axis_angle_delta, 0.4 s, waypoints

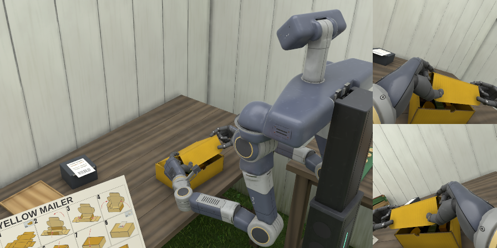R 456 -110 959, 42 87 -27, 87 -30 40, 32, tips 15 14 124, 15 80 125, 6 44 74, -10 40 66, -22 39 59. L 468 88 959, 32 -91 -26, -90 -20 -40, 32, tips 16 -14 125, 15 -79 126, 6 -44 75, -10 -40 66, -21 -39 59. Base. Camera -444 1101 1904, 57 -65 -50, -75 -66 0

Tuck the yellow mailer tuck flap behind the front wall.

right position: -0.1 0.3 -1.9; rotation: -0.41 -0.78 -0.46 23.3; gripper: 3.2; thumb: 0.0 0.0 0.0; index: 0.1 -0.1 0.0; middle: 0.0 0.0 0.0; ring: 0.0 0.0 0.0; little: 0.0 0.0 0.0
left position: -0.2 -0.3 -2.1; rotation: 0.33 -0.83 0.45 23.5; gripper: 3.2; thumb: -0.1 -0.1 0.0; index: -0.1 0.1 -0.1; middle: 0.0 0.0 0.0; ring: -0.1 0.0 0.0; little: 0.0 0.0 0.0
base: 0.0 0.0 0.0
